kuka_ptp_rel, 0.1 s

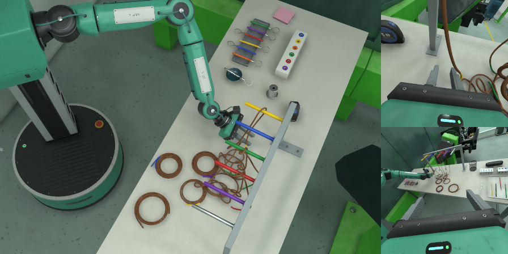R joints 56 24 -25 115 -96 80 4, 550 -27 1291, 20 88 -44, 93 -31 -20, 110. L joints 64 85 -104 85 5 -39 -64, 522 798 895, 57 62 -54, 74 -67 0, 30. Torso joints 718. Camera 1164 370 2454, -44 13 -89, 31 95 -1

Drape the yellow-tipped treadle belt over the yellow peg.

R: PTP_REL {A1 0.01, A2 -0.02, A3 -0.02, A4 -0.08, A5 0.00, A6 0.00, A7 -0.04}
L: PTP_REL {A1 0.39, A2 2.00, A3 0.72, A4 4.06, A5 0.62, A6 -2.21, A7 -1.36}
